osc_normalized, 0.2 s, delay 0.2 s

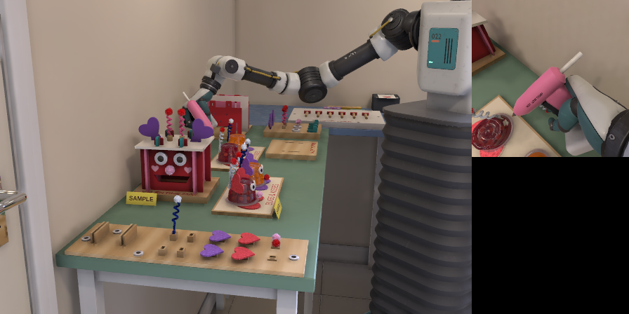R 531 -539 86, 4 37 -93, 86 -48 -16, 1, tips -4 19 120, 19 33 102, 5 37 102, -8 23 73, -18 26 88. Base. Camera 1346 811 434, -56 -78 -27, -81 58 0

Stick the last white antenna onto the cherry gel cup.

[-0.001, 0.002, -0.004, -0.001, -0.004, 0.003, 0.98, 0.000, 0.000, 0.000, 0.000, 0.000, 0.000, 0.000, 0.000, 0.000, 0.000, 0.000, 0.000, 0.000, 0.000, 0.000, 0.000, 0.000, 0.000]
